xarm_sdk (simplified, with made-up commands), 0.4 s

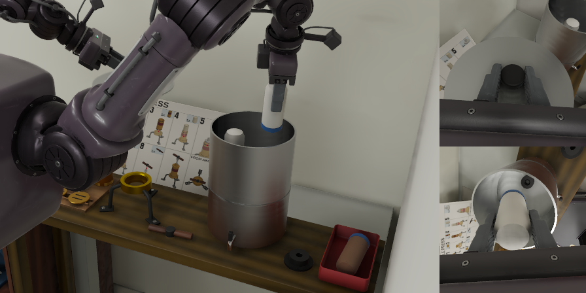R 483 -354 332, 25 14 -96, -85 -44 -29, 42. L 488 -4 312, 50 -66 -56, -80 -60 0, 29. Base. Camera -478 -738 751, 79 41 -46, 48 -88 4
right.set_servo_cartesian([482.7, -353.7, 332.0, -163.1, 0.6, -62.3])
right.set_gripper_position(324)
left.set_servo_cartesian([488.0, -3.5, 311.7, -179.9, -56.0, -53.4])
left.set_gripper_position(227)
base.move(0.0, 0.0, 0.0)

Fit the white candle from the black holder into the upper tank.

right.set_servo_cartesian([500.0, -345.1, 266.6, -177.8, 0.3, -69.9])
right.set_gripper_position(241)
left.set_servo_cartesian([489.7, -2.6, 311.2, -180.2, -56.1, -53.2])
left.set_gripper_position(6)
base.move(0.1, 0.0, 0.0)
